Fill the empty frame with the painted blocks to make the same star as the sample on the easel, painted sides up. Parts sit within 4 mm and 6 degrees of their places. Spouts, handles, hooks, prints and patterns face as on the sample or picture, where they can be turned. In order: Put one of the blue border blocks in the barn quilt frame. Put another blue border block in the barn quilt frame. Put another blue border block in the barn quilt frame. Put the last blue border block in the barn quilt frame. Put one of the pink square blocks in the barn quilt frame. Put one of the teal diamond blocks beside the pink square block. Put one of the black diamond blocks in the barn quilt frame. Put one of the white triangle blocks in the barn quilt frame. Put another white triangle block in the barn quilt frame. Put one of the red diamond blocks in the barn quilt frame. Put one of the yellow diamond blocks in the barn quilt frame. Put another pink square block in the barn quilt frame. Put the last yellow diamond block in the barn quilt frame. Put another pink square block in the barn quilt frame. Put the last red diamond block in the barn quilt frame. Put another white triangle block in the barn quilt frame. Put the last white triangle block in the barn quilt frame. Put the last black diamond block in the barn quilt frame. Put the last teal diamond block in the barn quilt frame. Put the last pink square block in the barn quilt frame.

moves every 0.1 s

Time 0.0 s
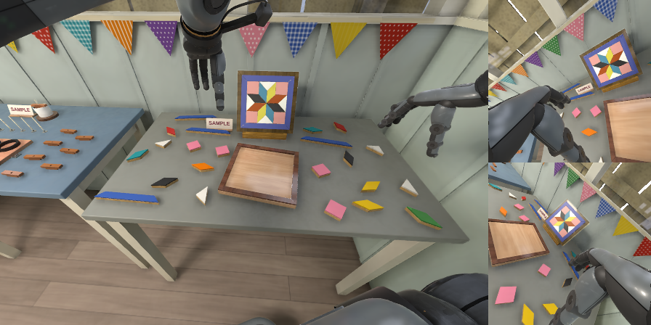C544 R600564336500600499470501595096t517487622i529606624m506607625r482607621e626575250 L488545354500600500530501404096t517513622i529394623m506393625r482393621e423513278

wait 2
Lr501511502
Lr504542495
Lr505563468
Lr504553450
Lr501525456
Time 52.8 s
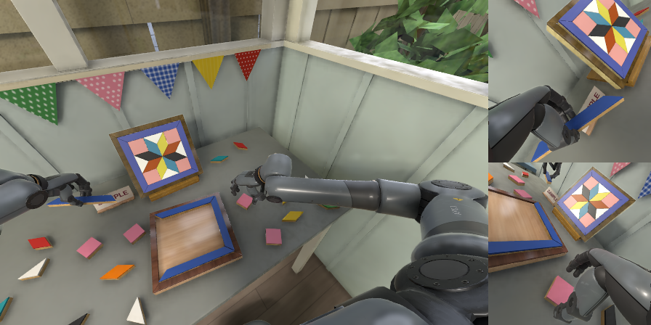C544 R505645351500600499417501556066t517506624i527588625m506588625r487540566e604579298 L371628339500600501505501400020t516472624i525436625m506435624r487459561e377556228

R500503500 L535500484500519500500
L537500484500520499500e498488490
L536499485500519499500
L536499485499519500500
L536500484499519500500
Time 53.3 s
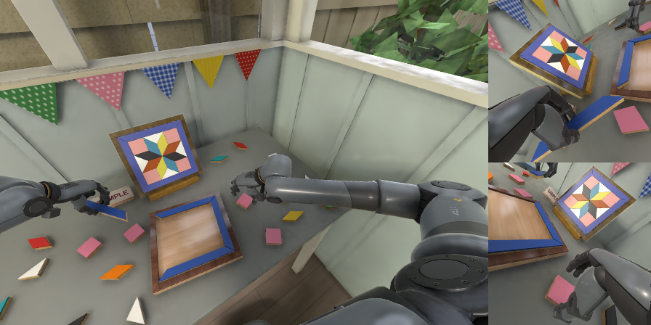C544 R505645351500600499417501556066t517506624i527588625m506588625r487540566e604579298 L391628330500600501469501405020t516472624i525436625m506435624r487459561e376551223

L536500484500519499500
L535500484500519499500
L535500485499519500500
L536500485499519500500
L536499485500519499500
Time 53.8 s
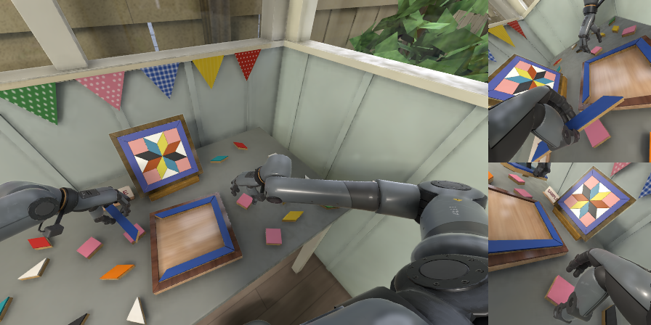C544 R505645351500600499417501556066t517506624i527588625m506588625r487540566e604579298 L410628321500600501438500422020t516472624i525436625m506435624r487459561e376550221

L536499484500519499500
L535500484500518500500
L535500485500518500500
L535502485499519500500
L535505485499519499500
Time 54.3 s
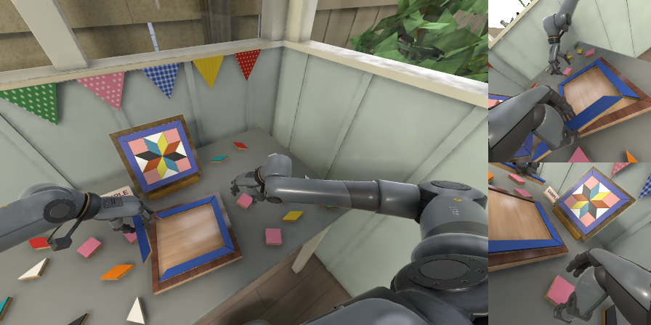C544 R505645351500600499417501556066t517506624i527588625m506588625r487540566e604579298 L429628313500600501414500448020t516472624i525436625m506435624r487459561e376552223

L531514487500516499500e501510511
L526523489500513500500e501513511
L515523493500508500500e502514510
L506519496e501509505
L501510499500501500500e501506503
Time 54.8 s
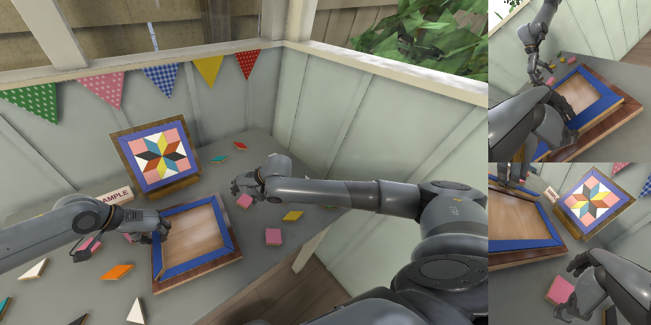C544 R505645351500600499417501556066t517506624i527588625m506588625r487540566e604579298 L438638309500600501407501463020t516472624i525436625m506435624r487459561e377558228

L500503500e500503500
hold
L500500500
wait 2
L501504500500499501500
L501508499500498502500
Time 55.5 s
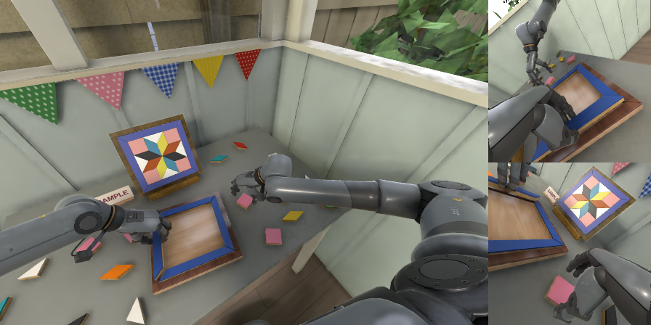C544 R505645351500600499417501556066t517506624i527588625m506588625r487540566e604579298 L438639309500600501407500463020t516472624i525436625m506435624r487459561e377559228

L503507500
L505504502
L503506502
L500508500
L498506499
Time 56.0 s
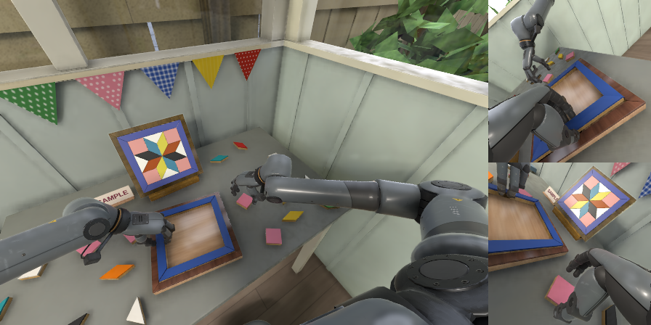C544 R505645351500600499417501556066t517506624i527588625m506588625r487540566e604579298 L440643309498600501408499462020t516472624i525436625m506435624r487459561e378561230

L497502498
hold
hold
hold
hold
hold
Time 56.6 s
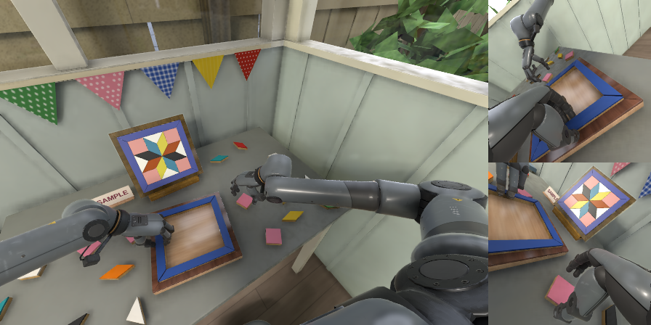C544 R505645351500600499417501556066t517506624i527588625m506588625r487540566e604579298 L439644309498600501408499462020t516472624i525436625m506435624r487459561e378561229

L499500500
hold
hold
R500509500t500503500m500497500 L499501499t501496499i500502500m500501500
R499517500t500508500i500495500m500492500 Lt500499500i500501500
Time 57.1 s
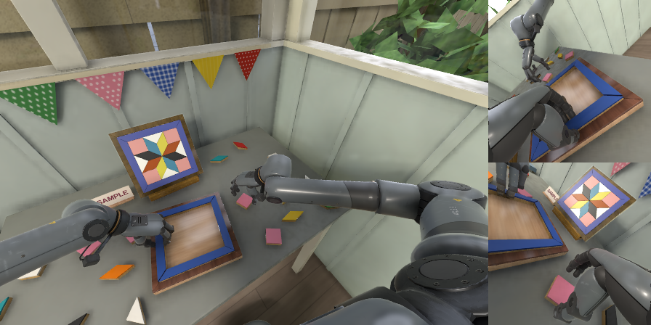C544 R505647351500600499417501556066t517506624i527588625m506588625r487540566e603580298 L439644309499600501408499462020t516472624i525435625m506435625r487459561e378561229

R500516500t500512500i499491500m500488500 Lt500501500i500499500m500499500
R500510500t500511500m500489500 Lt500502500
Rt500503500i499491500m500494500 L500498500t500502500i500498500m500498500
Rt500497500m500500499 L499495499t500503500i500498500m500498500
Rt500500499i500498499m500498499 L494484497t500506500i501494500m500495500r500500501
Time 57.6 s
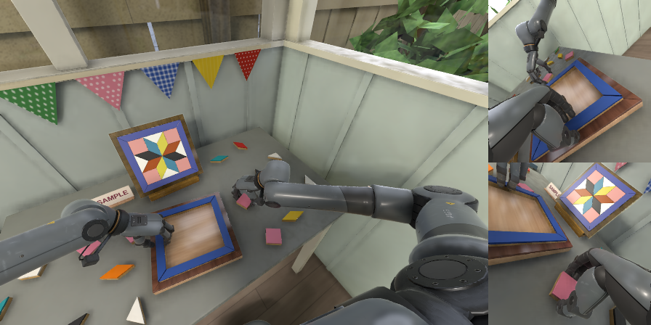C544 R505651351500600499417501556048t517513624i526577626m506578625r487540566e603582298 L438643309498600501408499462025t516474624i525432625m506432625r487459561e378561229

Rt501505499m500497499r500500498 L487475494t500511500i501490500m500490500r500501503
Rr500500497 L473478488500501500500t501512500i501488500m500488500r500501504
R500498500t500506500i500499500m500497500 L460488481r500501504
R498489499501501500500i500498500r500500497 L453496477500501499500r500500503
R495478498e503490503 L450500477500501499500
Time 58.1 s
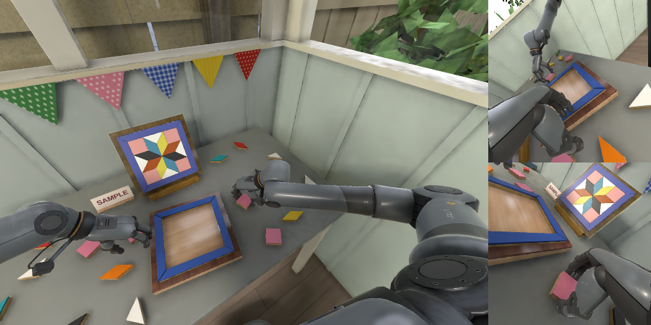C544 R505650351500600500417500556047t517514623i526578625m506577625r487541563e603582297 L422635301499600501407499463051t517487624i527420625m506419625r487460565e376550217

R486468493501504501500r500501498e499492505 L451501477
R473464488501507502500 L452501478499502500500
R461473483502510503500 L452502477
R453486480503512504500 L451502477
R449495478504513504500 L451502477500501500500
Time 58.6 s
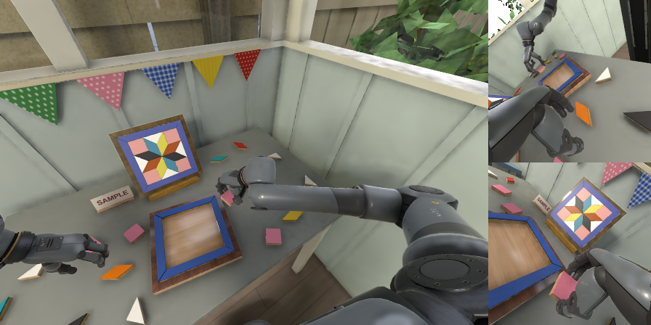C544 R489636344496600503426495567047t517514624i526578625m506577625r487541561e596587300 L396636289499600501407499465052t517487624i527419625m506419625r487460566e378542208

R448499477505514504500 L451501477500502500500
R448500477505514503500e449533502 L451501477
R448501477504513503500e446527501 L452502477499501500500
R448501477504513503500e442523499 L452502477499501500500
R449501478505513503500e441519495 L452502477500501500500
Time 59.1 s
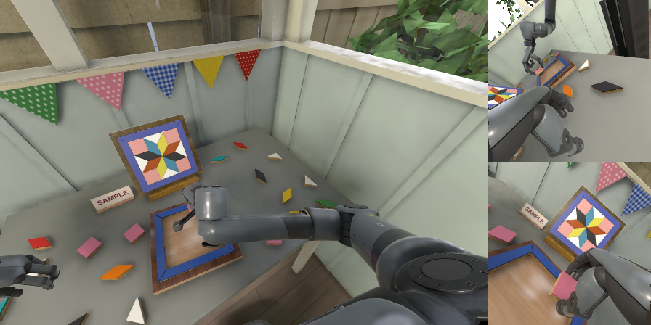C544 R461636333492599513447485583047t517514624i526578625m506577625r487541561e568604301 L369637277500600501406500467052t517487624i527419625m506419625r487460566e378541206

R453502479505512503500e444513493 L452502477500501500500
R459504481504511502500e451508491 L453503478499502500500e497511509
R471506487503507501500e465504492 L459508480
R483507493502504501500e480502494 L468513485
R494505498 L481516491
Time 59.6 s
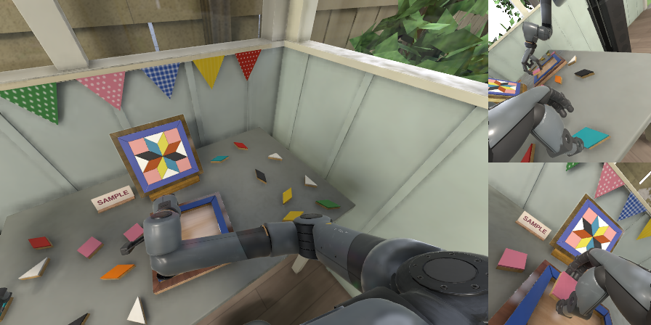C544 R443637325492598521461478590047t517514624i526578625m506577625r487541561e546609297 L348640267501600501405501469052t517487624i527419625m506419625r487460566e377549211

R499502499 L492514496
L498508499
L500502500
hold
hold
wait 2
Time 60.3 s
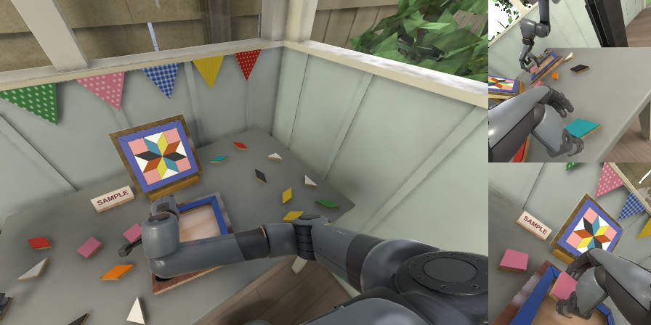C544 R441638325492597521462478590047t517514624i526578625m506577625r487541561e545609297 L344644265500600500405500469052t517487624i527419625m506419625r487460566e377552212

hold
L501499500
hold
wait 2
R500503501500500499500
R499507502501500497500
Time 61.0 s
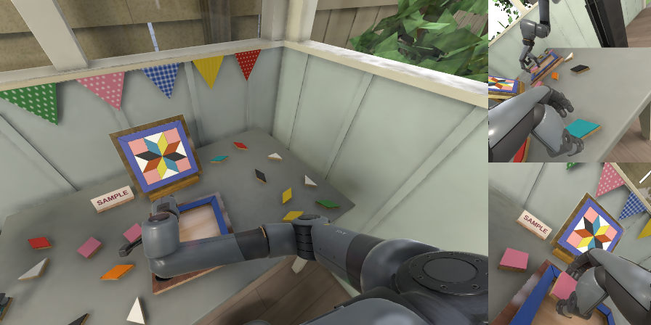C544 R441639325493598521462478590047t517514624i526578625m506577625r487541561e545609297 L344644265500600500405500469052t517487624i527419625m506419625r487460566e377552212

R499512501
R499514500
R498510500
R497505500
R498502500
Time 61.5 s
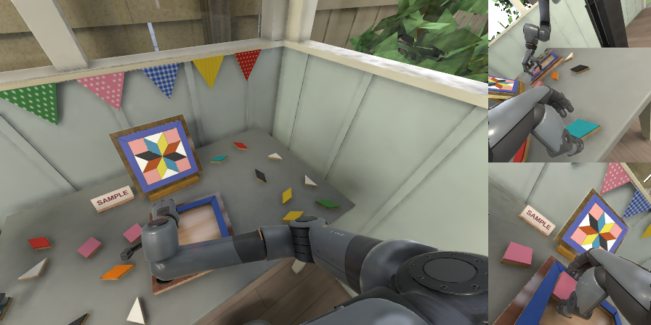C544 R440644325494597522462478590047t517514624i526578625m506577625r487541561e544609296 L344644265500600500405500469052t517487624i527419625m506419625r487460566e377552212

hold
hold
R500499501t501503500i500499500r500500499 L500509500t500496500i500503500m500503500
R499499501t500501500m500499500r500500499 L501518500t500490500i499509500m500509500
R498499501t500499500i500501500m500501500r500500501 L500517500t500487500i499512500m500512500
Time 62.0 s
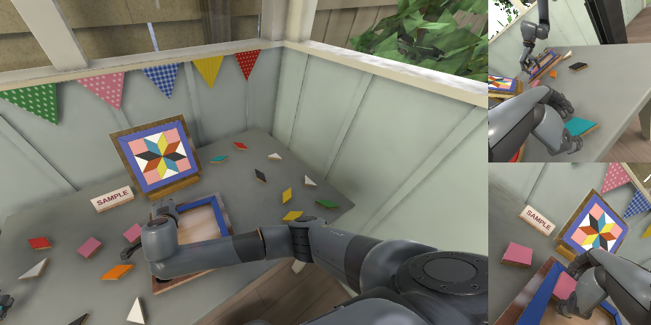C544 R440644325494597522462478590048t517513624i526578625m506577625r487541560e543609296 L344648265500600500405500469045t517484624i526423625m506422625r487460566e376554213

R498499501t500499500i500502500m500502500r500500501 L500511500t500498500i500501500m500501500
R499497501t500498500i500503500m500503500 Lt500495499i500502499m500502499r500500499
R500494501t500498500i500503500m500503500 Li500502499m500502499r500500497
R502482501t500495500i501505500m500507500r500500501 L500499500t500495499
R505470504500502500500t500497500m500505500r500499503e500494508 Lr500500497
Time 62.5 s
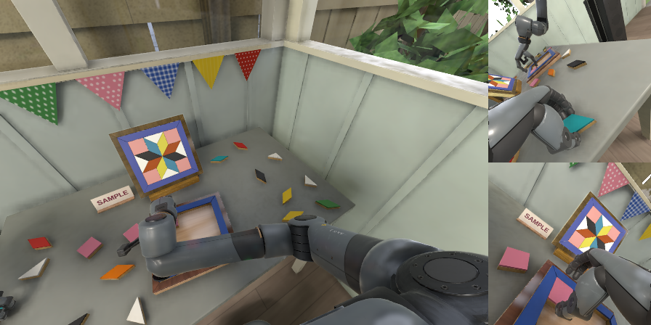C544 R440639326494597522462478590057t516509624i527583625m506583625r487541562e543609296 L344651265500600500405500469033t517477623i526428624m506428624r487460564e377556214

R518468513499507500500r500499504 Lr500500497
R531475523497511499500 L501498500
R540488529496514499500r500500502 L502489501r500499498
R544498532497515499500e522501502 L505479503500499500500
R544503533497516499500r500500501e523500502 L514471508500497499500
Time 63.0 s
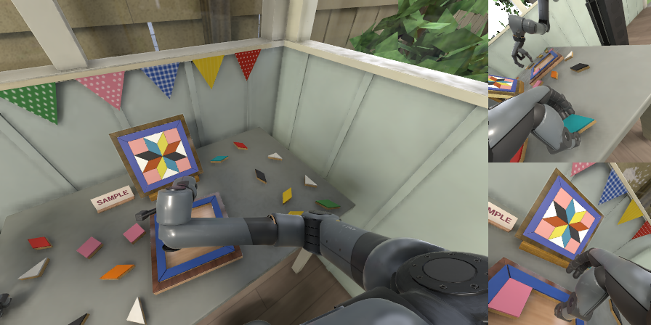C544 R459631340500598518483483597060t516508624i527584625m506585625r487541566e550607299 L346645266500600500405500468033t517477623i526428624m506428624r487459560e377553212

R545503533497516500500e521500500 L526468515500494499500
R545503533497516500500e520500499 L537476522501491499500
R545503533496516500500e519500500 L544487525501490498500
R544503533496516500500e517499500 L546495526501489498500
R544504534497516500500e516498500 L546499528501489498500
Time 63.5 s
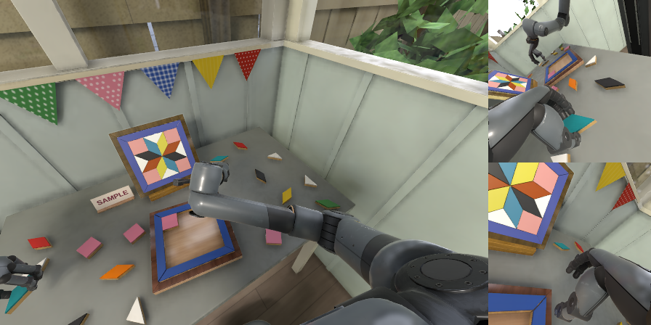C544 R480632356503599510510489599060t516508624i527584625m506585625r487540566e561607299 L365636277502600501411502454033t517477623i526428624m506428624r487459560e378540206

R544504533497515501500e515497500 L546500527501489498500
R545503533497516501500e514497501 L547501527501489499500
R545503533497516501500 L546500526501489499500
R544503533497515501500 L546500526501489498500
R544504533497515501500 L546500526501489499500
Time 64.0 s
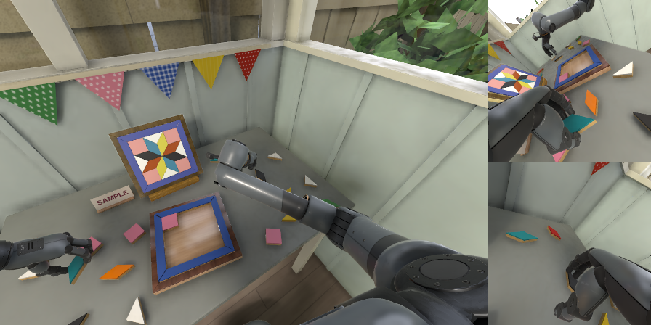C544 R507635375503600502541497591060t516508624i527584625m506585625r487540566e568606299 L392636292504600503424505435033t517477623i526428624m506428624r487459560e379539205

R543506532498515502500 L547501527501489499500
R536514526499513502500e506495503 L547501527501489499500
R527522519499510501500 L545500526502489499500
R515521511 L543500525502489499500
R505516504500502500500 L540500523501490499500
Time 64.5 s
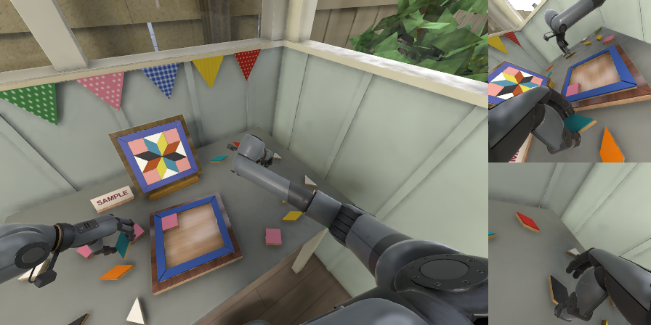C544 R521644386501600499556500583060t516508624i527584625m506585625r487540566e570604300 L417636306505600505439507421033t517477623i526428624m506428624r487459560e377545210

R500510500 L543501523501490499500
Re499501500 L545501524502490500500e499542515
R500501500 L546501526502489500500
L545501527502488499500
L542502526502488499500
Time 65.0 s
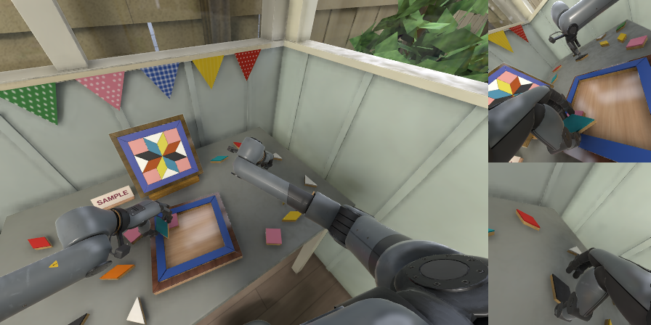C544 R521645386501600499557500582060t516508624i527584625m506585625r487540566e570605300 L442636320506599509455510411033t517477623i526428624m506428624r487459560e378567220

L538502523502489500500
L529504517501492500500
L519504511501495500500
L511504506
hold
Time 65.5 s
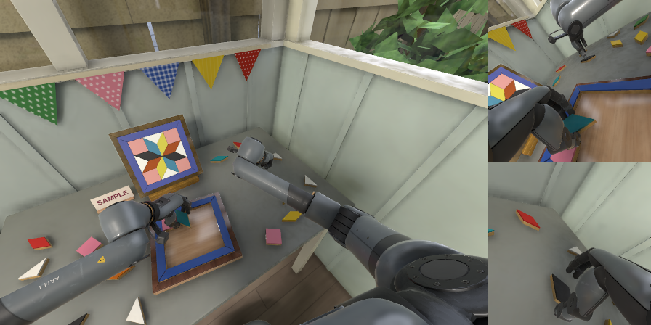C544 R521645386501600500557500582060t516508624i527584625m506585625r487540566e570605300 L453638327505599511465512407033t517477623i526428624m506428624r487459560e384584230

hold
hold
hold
L500504500498501502500
L500509500496502503500
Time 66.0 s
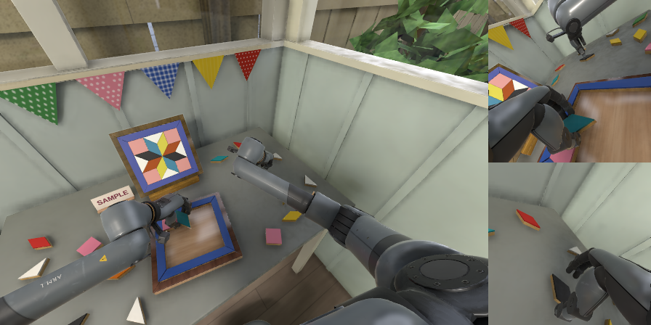C544 R521645386501600500557500582060t516508624i527584625m506585625r487540566e570605300 L453639327503600509464509407033t517477623i526428624m506428624r487459560e385584230

L500513500497502502500
L499514500
L498510499
L497505500
L497501500
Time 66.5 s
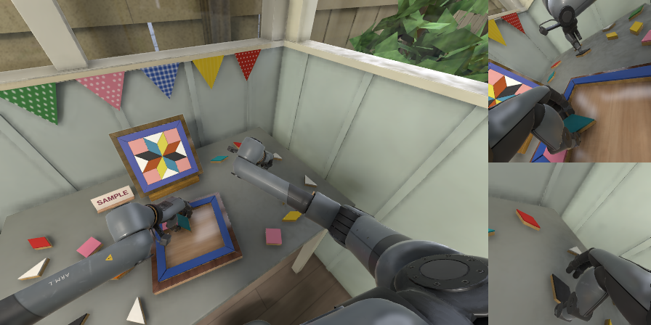C544 R521645386501600500557500582060t516508624i527584625m506585625r487540566e570605300 L452644327502600507462507408033t517477623i526428624m506428624r487459560e386586231

L499500500
hold
hold
hold
hold
R500505500t500506500i499495500m500494500 Lt500498500i500501500m500501500
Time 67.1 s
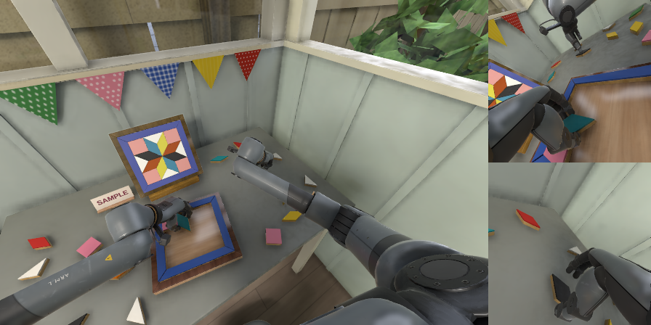C544 R521645386501600500557500582060t516508624i527584625m506585625r487540566e570605300 L452644327502600507462507408033t517477623i526428624m506428625r487459560e385586231

R499510501t500511500i499489500m500489500 L500501500t500501500i500501500m500501500
R499511501t500512500i499488500m500488500 Li500499500m500499500
R500509500t500511500i499488500m500487500 Lt500502500i500498500m500498500
R501508499t500509500i499494500m500494500 L500498500t500502500i500497500m500497500
R500507499t500503500i500495500m500495500 L499494499t500503500i500497500m500497500
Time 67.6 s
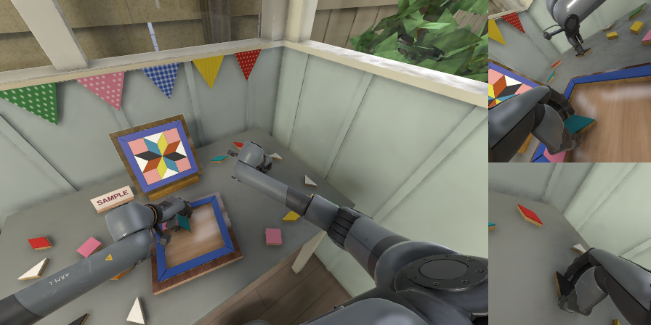C544 R521650386501600500557500582032t516522624i526570625m506569625r487540566e569606299 L452644327502600507462507408037t517479623i526426625m506425625r487459560e386586231

R500505500t501500499i500498499m500498499 L494483498t500509500i501492500m500492500r500501503
Rt501503499i500497499m500497499r500500498 L486474496499499501500r500501504
Rr500500497 L471478491499497500500r500501505
R500502499 L457487486499496500500t500503500
Rm500499500r500500497 L449495482499496500500r500500502e486461469
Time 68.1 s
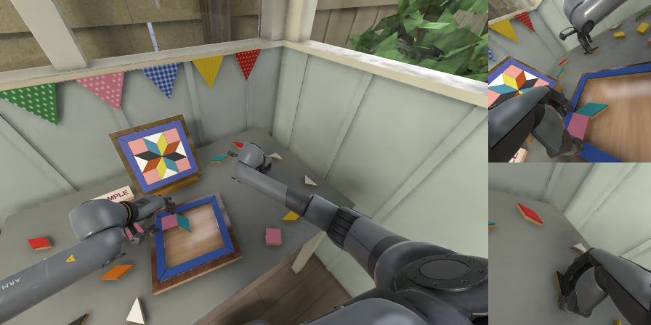C544 R521651386500600500557500582032t517520623i526569624m506569625r487541564e569606299 L438634322502600506466506406053t517488623i527419625m506418625r487460566e380574224

L447499482499496500500r500500501
L448502482499496500500r500500501
R501500500r500501498 L448502483499496500500
R500491499 L448501482499496501500
R497481497500499500500 L448501482499496501500
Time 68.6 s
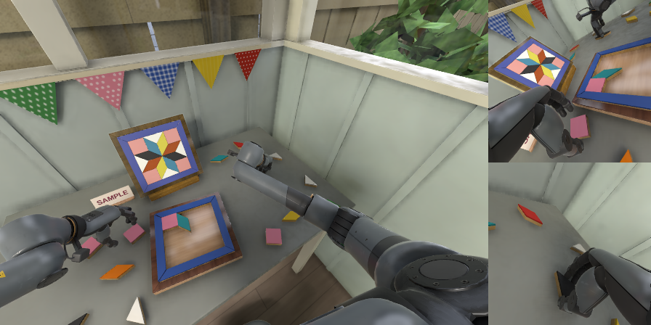C544 R521648386501600499557500582033t517520623i526569624m506569625r487541561e569606299 L410635312501600505473505404054t517489623i527418625m506418625r487460567e377554209

R489469490501495499500 L448501482499495500500
R481464480502492498500e505497501 L448501482499495500500
R471472470503488498500e504500498 L448501481498496500500
R464485464504486498500e502505494 L448501482498496500500
R462496462504485498500e499507492 L449501482499496500500
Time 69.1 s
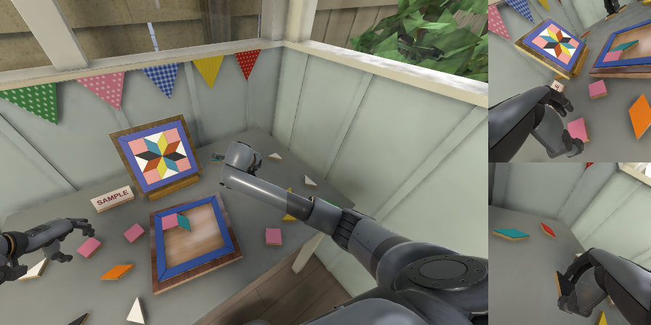C544 R507635372503600506539494592032t517520623i526569624m506569625r487542560e571606298 L381636303501600503481503402054t517489623i527418625m506418625r487460567e379540204

R461499461503484498500e497507492 L448502482499496500500
R461500461503483499500e496507493 L449501482499496500500
R461501461504484499500e495506494 L451502483499496500500
R462501461504484499500e493505496 L457508484499497500500
R461500461504484499500e492505497 L465515487499497500500
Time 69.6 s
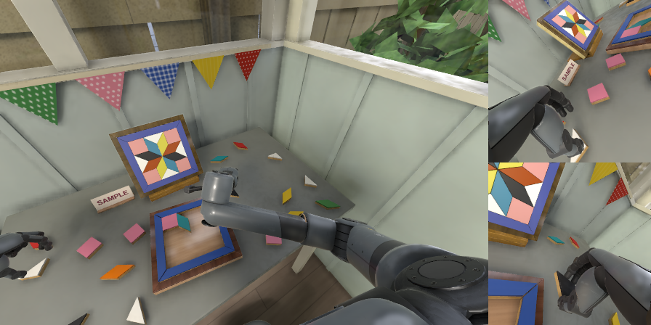C544 R486636351503599514510486598032t517520623i526569624m506569625r487542560e568609295 L356639294501600502488502401054t517489623i527418625m506418625r487460567e379539203

R462501462504484500500e490505497 L480518492
R462501462504484500500e489504498 L491515496
R462500461504484501500e488503498 L498509499
R463500461504484501500e486502499
R463500461504484501500e485502499
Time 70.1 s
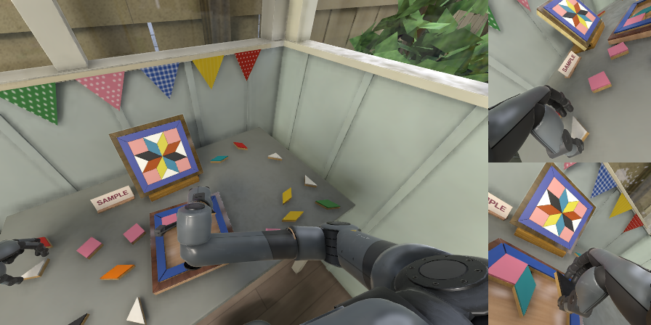C544 R465636330497597522480477595032t517520623i526569624m506569625r487542560e562611294 L352644293501600501489501401054t517489623i527418625m506418625r487460567e378543205

R463501461504484501500e484502499
R466503465504485501500e485502499
R471504471503487501500e487501499
R480506480502491501500e491501499
R488507488501495501500
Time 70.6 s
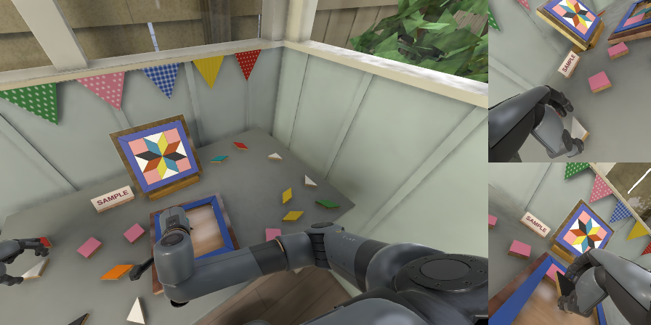C544 R450638315490596527460471587032t517520623i526569624m506569625r487542560e554612293 L352644293501600501489501401054t517489623i527418625m506418625r487460567e378543205

R495505495500498501500
R499502498
hold
hold
hold
R500502502499500500500
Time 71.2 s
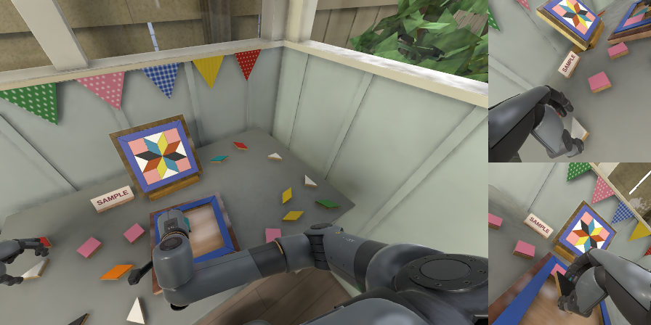C544 R449639314489596527459471587032t517520623i526569624m506569625r487542560e554612293 L352644293501600501489501401054t517489623i527418625m506418625r487460567e378543205

R499506502
R499511502499500500500
R499514501
R498511503
R496506505
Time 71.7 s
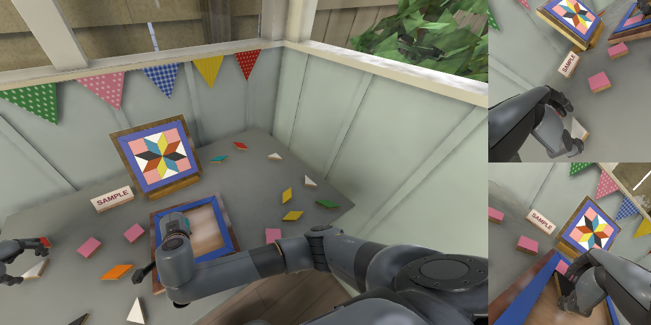C544 R448644316489596526459472587032t517520623i526569624m506569625r487542560e554613292 L352644293501600501489501401054t517489623i527418625m506418625r487460567e378543205

R496502504
hold
R500500501
hold
Rt500503499i500499500m500498499 L500501500t500497500i500503500m500503500
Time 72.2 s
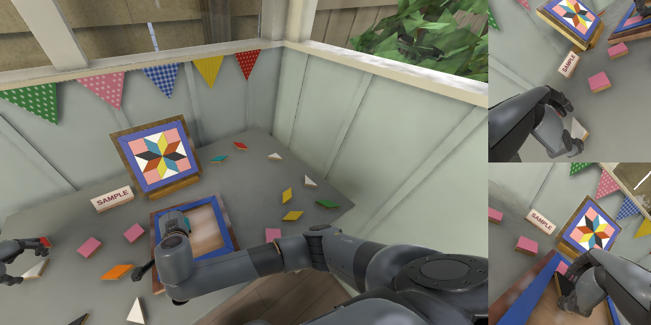C544 R447644317489596526459472587032t517520623i526569624m506569625r487542560e553613292 L352644293501600501489501401054t517488623i527418625m506418625r487460567e378543205

Rt500501500m500499500 L500509499t500491500i499508500m500509500
R499499501t500499500i500501500m500501500 L500516499t500488500i499512500m500512500
R498499502t500499500i500501500m500502500 L500516499t500496500i500504500m500505500
R497498502t500498500i500502500m500503500 L500510500t500496500i500502500m500502500r500500499
R498497501t500497500i500503500m500503500 Lt500497499i500501499m500501499r500500497
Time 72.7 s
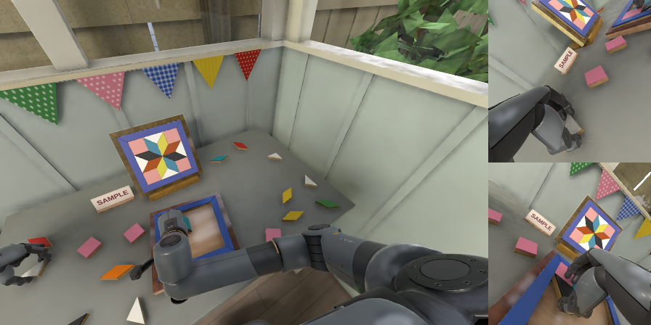C544 R447644317489596526459472587037t516518623i526571625m506571625r487542560e552613292 L352650292501600501489501401037t517480624i526427625m506427625r487460566e378547206

R500494500t500495500i501507500m500507500r500500501
R502481500t500492500i501510500m500511500r500499503e500496506 Lt500496500i500502500r500500497
R506469502t500495500r500499505e501494508 Lr500500497
R519467510499502499500m500505500e512494508
R535474517497503499500r500500503e526495506 L500499500i500503500m500503500r500499498
